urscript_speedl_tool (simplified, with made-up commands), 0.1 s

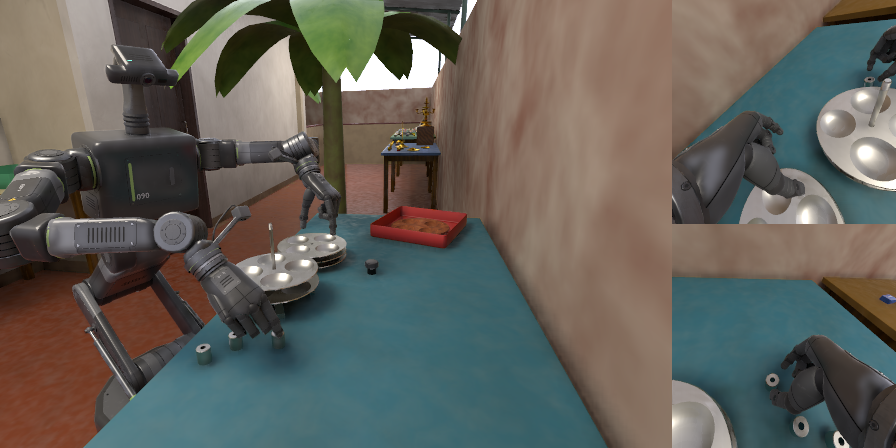R -128 358 555, 33 91 26, 62 0 -79, 22, tips 15 21 124, 15 72 125, 6 43 74, -10 40 67, -21 39 59. L -54 275 864, -13 98 -16, -79 -1 61, 56, tips 15 2 125, 15 -95 126, 6 -44 74, -10 -40 66, -21 -40 59. Base. Camera 407, -1 30 96, 100 3 0

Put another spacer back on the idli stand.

right: speedl(in_tool([0.008, 0.000, 0.076, 0.00, 0.00, 0.00]), a=5)
right: rq_move(198)
right: set_thumb([0.000, 0.000, 0.000])
right: set_index([0.000, 0.000, 0.000])
right: set_middle([0.000, 0.000, 0.000])
right: set_ring([0.000, 0.000, 0.000])
right: set_little([0.000, 0.000, 0.000])
left: speedl(in_tool([0.000, 0.000, 0.000, 0.00, 0.00, 0.00]), a=5)
left: rq_move(105)
left: set_thumb([0.000, 0.000, 0.000])
left: set_index([0.000, 0.000, 0.000])
left: set_middle([0.000, 0.000, 0.000])
left: set_ring([0.000, 0.000, 0.000])
left: set_little([0.000, 0.000, 0.000])
set_base([0.000, 0.000, 0.00])
